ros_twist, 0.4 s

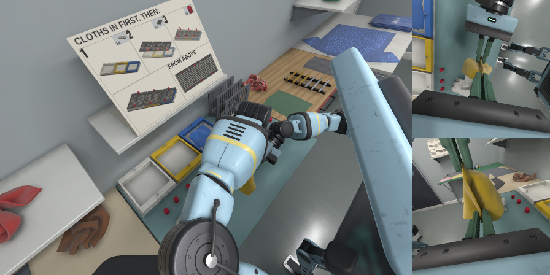R 446 -8 203, 0 96 -28, 100 0 0, 8. L 442 16 301, 0 -7 -100, -100 0 0, 4. Base. Camera 279 320 821, 50 -42 -76, -72 -69 -9

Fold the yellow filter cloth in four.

right_twist: {linear: {x: 0.001, y: -0.001, z: 0.005}, angular: {x: 0.02, y: -0.01, z: 0.00}}
right_gripper: {position: 0.006}
left_twist: {linear: {x: 0.000, y: 0.000, z: 0.000}, angular: {x: 0.00, y: 0.00, z: 0.00}}
left_gripper: {position: 0.000}
cmd_vel: {linear: {x: 0.000, y: 0.000}, angular: {z: 0.000}}
